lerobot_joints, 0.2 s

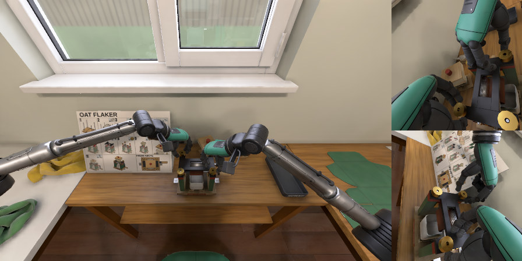R joints 32 41 -41 125 51 -75 5, 395 -61 156, -1 -1 -100, 61 79 -2, 32, tips 15 20 125, 24 67 125, 6 66 125, -10 40 66, -21 39 60. L joints 69 49 -78 112 67 -53 11, 459 57 158, 0 0 -100, -62 79 0, 27, tips 15 -26 124, 24 -67 125, 6 -68 126, -10 -40 66, -22 -39 60. Torso joints 321. Head 0 38. Camera 109 -1 585, 75 0 -66, 0 -100 0
{"right_j1.pos": 31.5, "right_j2.pos": 41.3, "right_j3.pos": -40.9, "right_j4.pos": 125.1, "right_j5.pos": 50.9, "right_j6.pos": -75.3, "right_j7.pos": 4.7, "right_grip.pos": 33, "right_thumb_x.pos": 15.5, "right_thumb_y.pos": 19.8, "right_thumb_z.pos": 125.0, "right_index_x.pos": 23.6, "right_index_y.pos": 67.3, "right_index_z.pos": 125.5, "right_middle_x.pos": 6.3, "right_middle_y.pos": 66.1, "right_middle_z.pos": 124.5, "right_ring_x.pos": -10.0, "right_ring_y.pos": 40.4, "right_ring_z.pos": 66.4, "right_little_x.pos": -21.0, "right_little_y.pos": 39.2, "right_little_z.pos": 59.6, "left_j1.pos": 69.3, "left_j2.pos": 49.1, "left_j3.pos": -77.9, "left_j4.pos": 111.6, "left_j5.pos": 67.0, "left_j6.pos": -53.3, "left_j7.pos": 11.1, "left_grip.pos": 28, "left_thumb_x.pos": 15.2, "left_thumb_y.pos": -25.9, "left_thumb_z.pos": 124.3, "left_index_x.pos": 23.6, "left_index_y.pos": -67.4, "left_index_z.pos": 125.4, "left_middle_x.pos": 6.0, "left_middle_y.pos": -68.0, "left_middle_z.pos": 125.5, "left_ring_x.pos": -9.9, "left_ring_y.pos": -40.3, "left_ring_z.pos": 66.0, "left_little_x.pos": -21.5, "left_little_y.pos": -39.5, "left_little_z.pos": 59.7, "t1.pos": 320.6, "pan.pos": 0.0, "tilt.pos": 38.1}

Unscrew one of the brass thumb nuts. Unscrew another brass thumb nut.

{"right_j1.pos": 30.1, "right_j2.pos": 44.4, "right_j3.pos": -38.6, "right_j4.pos": 125.8, "right_j5.pos": 53.3, "right_j6.pos": -73.8, "right_j7.pos": 3.0, "right_grip.pos": 27, "right_thumb_x.pos": 15.1, "right_thumb_y.pos": 26.5, "right_thumb_z.pos": 124.2, "right_index_x.pos": 23.7, "right_index_y.pos": 66.8, "right_index_z.pos": 125.3, "right_middle_x.pos": 6.3, "right_middle_y.pos": 67.5, "right_middle_z.pos": 124.9, "right_ring_x.pos": -10.0, "right_ring_y.pos": 40.5, "right_ring_z.pos": 66.6, "right_little_x.pos": -20.7, "right_little_y.pos": 39.1, "right_little_z.pos": 59.6, "left_j1.pos": 69.3, "left_j2.pos": 49.1, "left_j3.pos": -77.9, "left_j4.pos": 111.8, "left_j5.pos": 66.9, "left_j6.pos": -53.4, "left_j7.pos": 11.4, "left_grip.pos": 27, "left_thumb_x.pos": 15.2, "left_thumb_y.pos": -26.0, "left_thumb_z.pos": 123.9, "left_index_x.pos": 24.1, "left_index_y.pos": -67.2, "left_index_z.pos": 124.9, "left_middle_x.pos": 6.0, "left_middle_y.pos": -67.9, "left_middle_z.pos": 125.6, "left_ring_x.pos": -10.2, "left_ring_y.pos": -40.4, "left_ring_z.pos": 65.8, "left_little_x.pos": -21.0, "left_little_y.pos": -39.2, "left_little_z.pos": 58.9, "t1.pos": 320.6, "pan.pos": -0.1, "tilt.pos": 38.1}
